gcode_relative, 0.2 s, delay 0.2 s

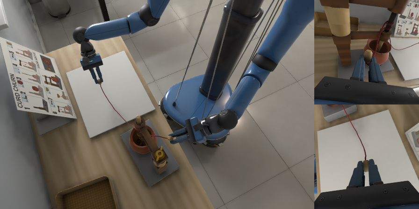R 529 -392 99, 31 49 -81, 85 -53 0, 16. L 574 90 174, 67 -58 -45, -66 -75 0, 16. Base. Camera 822 215 1054, -34 -28 -90, -61 80 -2

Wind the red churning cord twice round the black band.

T1 G91 G1 X-6.5 Y19.5 Z-19.0 A-1.7 B0.9 C-0.2 S0.0
T2 G91 G1 X4.7 Y-11.5 Z-18.1 A1.8 B1.9 C0.0 S0.0
